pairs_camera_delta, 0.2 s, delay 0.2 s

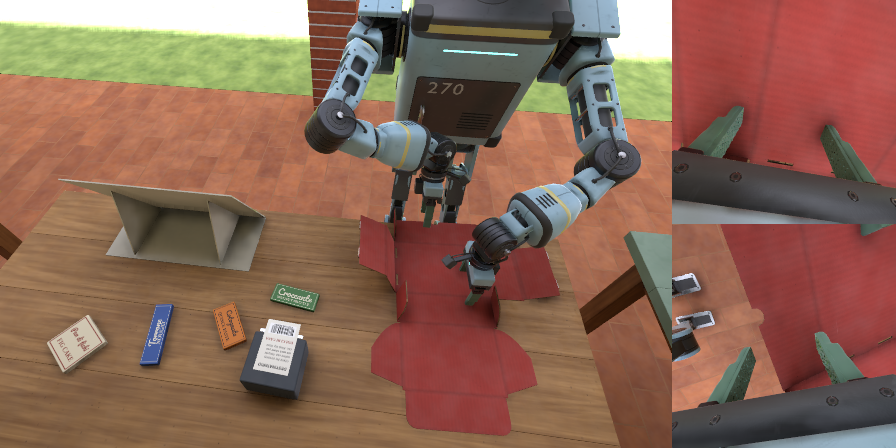R 263 -24 1059, -2 84 55, -11 54 -83, 70. L 346 159 955, 0 61 79, 8 -79 61, 89. Base. Camera 867, 0 -62 -79

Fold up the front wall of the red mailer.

R: position x=+0 y=+35 z=+12 rotation rx=-0.6 ry=-2.3 rz=-1.4 | L: position x=+0 y=+5 z=+8 rotation rx=+0.1 ry=-0.1 rz=+0.1 grip=+1 | base forward=+0 left=+0 turn_left=+0.0
